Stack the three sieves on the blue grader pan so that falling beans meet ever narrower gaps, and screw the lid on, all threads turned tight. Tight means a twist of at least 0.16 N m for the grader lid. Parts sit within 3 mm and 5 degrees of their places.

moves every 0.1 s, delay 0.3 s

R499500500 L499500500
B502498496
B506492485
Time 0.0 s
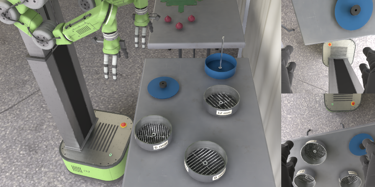C544 R455705507500600500529500596126t518426647i518574647m482574647r482426647e385670525 L483726587500600500471500404126t518574647i518426647m482426647r482574647e416683620

B513485471
B519477457
B524471445
L502500495 B527466436
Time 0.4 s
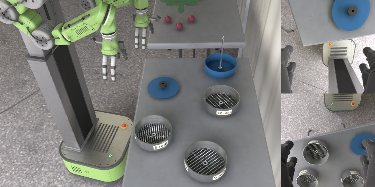C544 R453705502500600499533501594126t518426647i518574647m482574647r482426647e385670521 L484725581500600499467499406126t518574647i518426647m482426647r482574647e420683615

B529462430
B530460428
B530461428
B528464431
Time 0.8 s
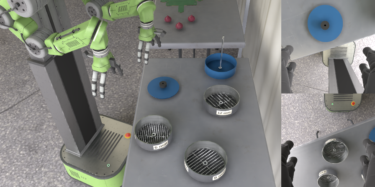C544 R445705472500600500550500587126t518426647i518574647m482574647r482426647e381670505 L490726544500600500450500413126t518574647i518426647m482426647r482574647e432683591

B525467437
B522472447
B517479460
B512486473
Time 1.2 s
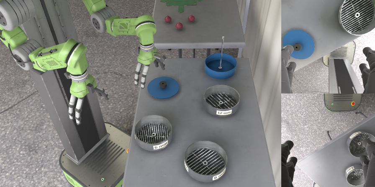C544 R428705443500600500567500574126t518426647i518574647m482574647r482426647e372670489 L487726504500600500433500426126t518574647i518426647m482426647r482574647e440683562

B505494487
hold
hold
hold
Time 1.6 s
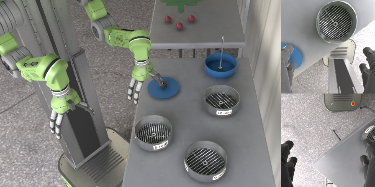C544 R419705432500600501573499568126t518426647i518574647m482574647r482426647e368670483 L484725487500600501427500432126t518574647i518426647m482426647r482574647e442683549

R500500499
hold
hold
hold
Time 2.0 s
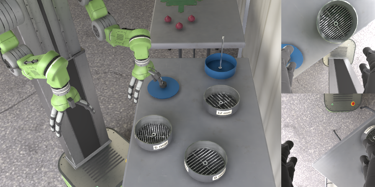C544 R420705434500600500573500568126t518426647i518574647m482574647r482426647e368670483 L484725489500600500427500432126t518574647i518426647m482426647r482574647e442683550

hold
hold
L503500497500501499500t500498500i500502500m500502500r500498500
L507502490501503499500t500493500i500507500m500507500r500493500
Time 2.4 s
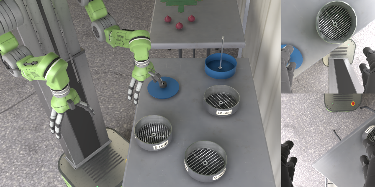C544 R420705432500600500573500568126t518426647i518574647m482574647r482426647e368670483 L484726488500600500427500432126t518574647i518426647m482426647r482574647e442683550

L512505480501506498500t500488500i500512500m500512500r500488500
L518507471502509497500t500489500i500511500m500511500r500489500
L521510463502511496500t500491500i500511500m500511500r500489500
L521514458502513496500t500494500i500511500m500511500r500489500
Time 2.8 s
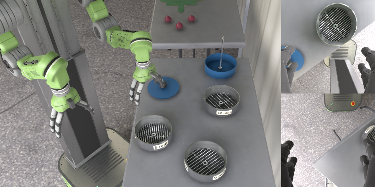C544 R420705433500600500573500568126t518426647i518574647m482574647r482426647e368670483 L486726485501600501425501434122t518569647i518431647m482431647r482569647e444683547

L516519457502513495500t500495500i500511500m500511500r500489500
L508523460502513495500t500495500i500511500m500511500r500489500
L491529471501514495500t500494500i500511500m500511500r500489500
L475533485500514494500t500492500i500511500m500511500r500489500
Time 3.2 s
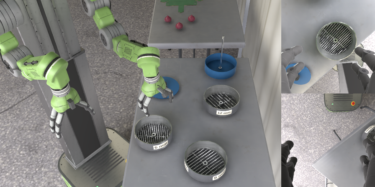C544 R420705433500600500573500568126t518426647i518574647m482574647r482426647e368670483 L497733467507600506414509450094t518557647i518447647m482447647r482553647e454684529

L463531502500513494500t500492500i500512500m500512500r500488500
L458528514500513495500t500491500i500512500m500512500r500488500
L458526521500513495500t500491500i500512500m500512500r500488500
L460525524500513495500t500491500i500512500m500512500r500488500
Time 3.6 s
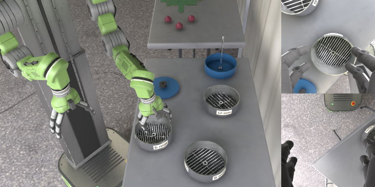C544 R420705433500600500573500568126t518426647i518574647m482574647r482426647e368670483 L491745458515599506407516467075t518549647i518458647m482458647r482542647e454687525

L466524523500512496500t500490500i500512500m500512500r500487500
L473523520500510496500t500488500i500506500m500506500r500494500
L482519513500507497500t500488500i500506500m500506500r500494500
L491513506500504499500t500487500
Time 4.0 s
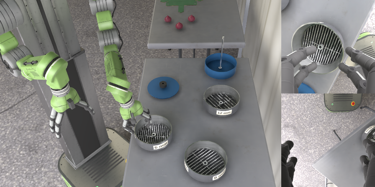C544 R419705433500600500573500568126t518426647i518574647m482574647r482426647e368670483 L472757467525597503404525487047t518537647i518474647m482474647r482526647e445693541

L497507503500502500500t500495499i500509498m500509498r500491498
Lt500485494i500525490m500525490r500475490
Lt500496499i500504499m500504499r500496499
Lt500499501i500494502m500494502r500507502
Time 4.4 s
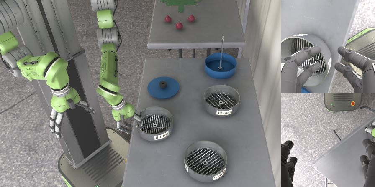C544 R420705433500600500573500568126t518426647i518574647m482574647r482426647e368670483 L467763470528596501404528495027t518523647i518480647m482480647r482520647e445694546

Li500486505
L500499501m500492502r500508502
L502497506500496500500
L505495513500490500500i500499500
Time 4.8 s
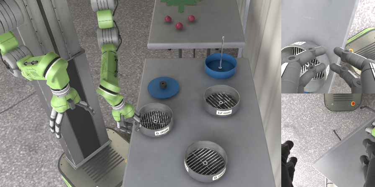C544 R420705433500600500573500568126t518426647i518574647m482574647r482426647e368670483 L467763470528596501404528495017t518518646i518485645m482485645r482515645e445694546

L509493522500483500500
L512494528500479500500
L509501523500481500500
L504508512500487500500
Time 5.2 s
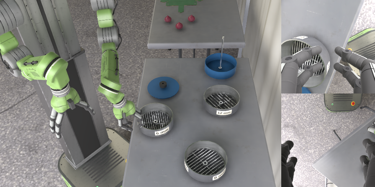C544 R420705433500600500573500568126t518426647i518574647m482574647r482426647e368670483 L468762474527596504405528485023t518520647i518480647m482480646r482520646e445694547

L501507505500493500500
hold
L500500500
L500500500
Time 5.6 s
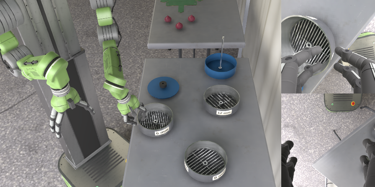C544 R420705433500600500573500568126t518426647i518574647m482574647r482426647e368670483 L471763483525596510412527462023t518520647i518480647m482480646r482520646e444694552

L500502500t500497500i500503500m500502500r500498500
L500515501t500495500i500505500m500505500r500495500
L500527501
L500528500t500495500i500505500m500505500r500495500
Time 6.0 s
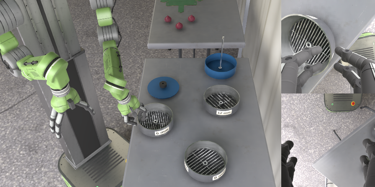C544 R420705433500600500573500568126t518426647i518574647m482574647r482426647e368670483 L471764482525596510412527462023t518519647i518481647m482480646r482520646e444694551

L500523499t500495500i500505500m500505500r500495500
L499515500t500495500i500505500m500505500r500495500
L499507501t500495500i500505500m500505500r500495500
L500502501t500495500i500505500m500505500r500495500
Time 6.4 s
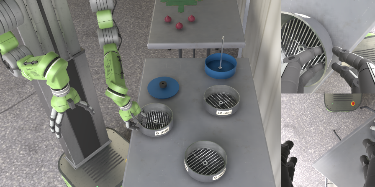C544 R420705433500600500573500568126t518426647i518574647m482574647r482426647e368670483 L471775482525596511412527462010t518513647i518486647m482486647r482514647e444696549

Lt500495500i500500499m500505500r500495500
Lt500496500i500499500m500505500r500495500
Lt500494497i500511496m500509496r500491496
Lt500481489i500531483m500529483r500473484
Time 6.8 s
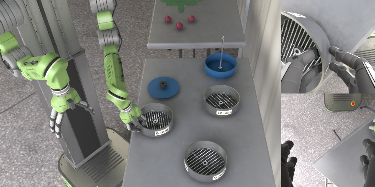C544 R420705433500600500573500568126t518426647i518574647m482574647r482426647e368670483 L471777482525596510412527462001t518507647i518490647m482491647r482508647e444697549

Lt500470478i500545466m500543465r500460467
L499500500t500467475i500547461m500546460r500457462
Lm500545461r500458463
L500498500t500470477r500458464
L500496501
